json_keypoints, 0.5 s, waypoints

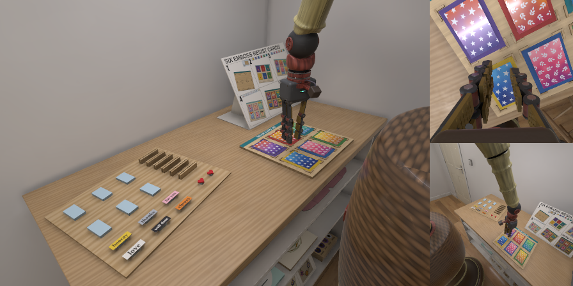R 466 -272 84, 0 0 -100, -46 -89 0, 26. Base. Camera 118 435 489, 61 -62 -49, -73 -68 -5
{"arm": {"points": [466.1, -271.2, 203.8, 477.0, -251.1, 83.8, 456.0, -292.0, 83.8]}, "base": [0.0, 0.0, 0.000]}

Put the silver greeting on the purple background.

{"arm": {"points": [515.6, -75.0, 203.4, 533.9, -59.8, 83.5, 497.9, -88.5, 83.3]}}
